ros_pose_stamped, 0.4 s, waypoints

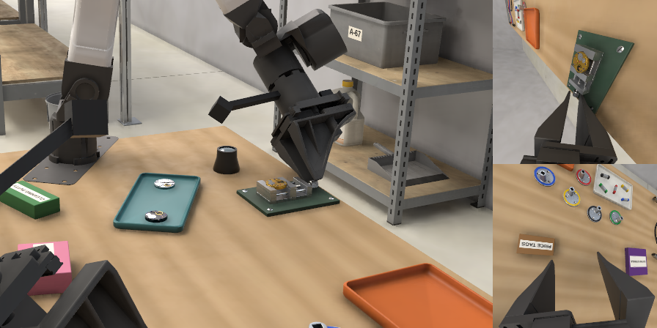R 313 -312 113, 58 18 -79, 76 -47 44, 75. L 392 256 22, 56 -56 -61, -38 48 -79, 17. Camera 450 -722 397, -13 93 -35, 99 16 4
right_pose: {position: {x: 0.3127, y: -0.3123, z: 0.1130}, orientation: {x: 0.800, y: 0.506, z: 0.310, w: 0.082}}
right_gripper: {position: 0.0750}
left_pose: {position: {x: 0.3923, y: 0.2563, z: 0.0216}, orientation: {x: -0.316, y: 0.841, z: -0.400, w: 0.183}}
left_gripper: {position: 0.0168}

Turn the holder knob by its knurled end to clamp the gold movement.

left_pose: {position: {x: 0.3888, y: 0.2592, z: 0.0219}, orientation: {x: -0.322, y: 0.848, z: -0.384, w: 0.174}}
left_gripper: {position: 0.0169}
